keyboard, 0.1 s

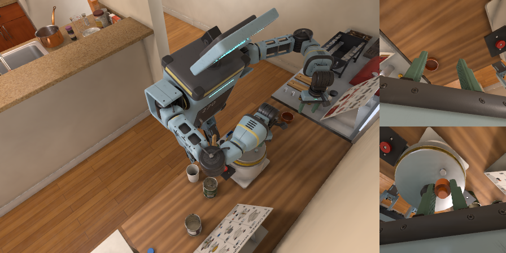R 271 918 606, 0 100 0, 11 0 -99, 27. L 544 900 777, 0 100 0, -100 0 4, 56. Base. Camera 1209, -5 79 62, 100 7 0

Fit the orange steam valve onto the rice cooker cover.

R> f15 x27
